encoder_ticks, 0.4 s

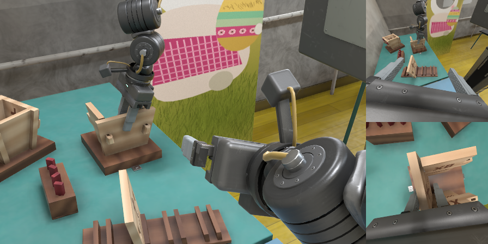R joints 93 58 -123 118 -57 -32 -41, 467 -409 113, 31 -12 -94, 8 -98 16, 32. L joints 64 47 -55 104 -59 36 -142, 480 129 340, -19 -91 -38, -92 30 -25, 110. Torso joints 779. Base. Camera 718 486 617, -37 -79 -48, -90 43 0
3107,2703,647,3392,1396,1689,1582,32,2781,2585,1419,3231,1374,2460,427,110,779,0,0,2048

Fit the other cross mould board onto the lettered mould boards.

3208,2704,656,3463,1308,1747,1662,38,2782,2585,1419,3231,1373,2460,429,110,778,0,0,2048
